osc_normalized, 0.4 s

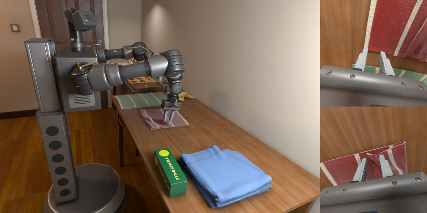R 516 -178 815, -17 0 -99, -98 2 17, 30. L 650 51 826, 0 0 -100, -100 5 0, 30. Base. Camera 64 -1092 1353, 36 84 -41, 93 -37 6

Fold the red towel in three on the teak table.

[0.277, 0.012, 0.098, -0.001, -0.166, -0.007, 0.46, 0.000, 0.000, 0.000, 0.000, 0.000, 0.000, 0.45, 0.000, 0.000, 0.000]
